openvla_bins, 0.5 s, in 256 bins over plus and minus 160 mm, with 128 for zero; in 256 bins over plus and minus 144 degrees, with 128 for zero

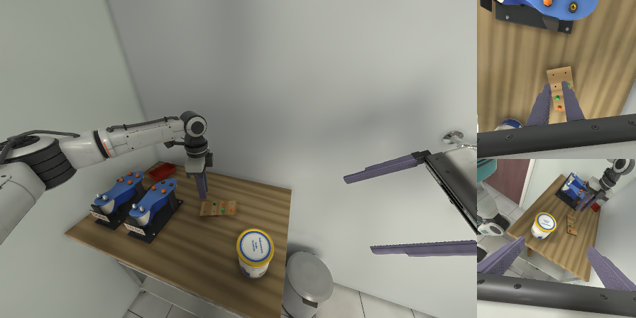R 250 102 325, -73 37 57, 3 -82 58, 128. L -126 120 589, 0 83 55, 0 -55 83, 23. Base. Camera 536, 0 -83 -55

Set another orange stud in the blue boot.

128 128 128 128 128 128 255 199 158 143 128 98 108 45 128 128 128
